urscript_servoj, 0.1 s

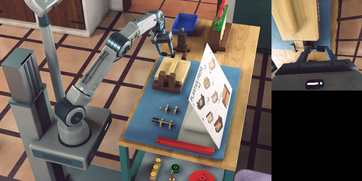R joints -56 48 25 57 -35 75 173, 361 603 74, 27 0 -96, -96 2 -27, 58. Torso joints 351. Base. Camera 812 -1172 1398, -26 71 -66, 95 31 -4
servoj([-0.9831, 0.8449, 0.4424, 1.0034, -0.6120, 1.3071, 3.0155])
rq_move(121)
set_torso([0.351])
set_base([0.000, 0.000, 0.0000])

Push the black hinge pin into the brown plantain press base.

servoj([-1.0334, 0.8458, 0.3213, 1.0238, -0.5736, 1.2469, 2.9986])
rq_move(151)
set_base([0.000, 0.000, -0.0004])
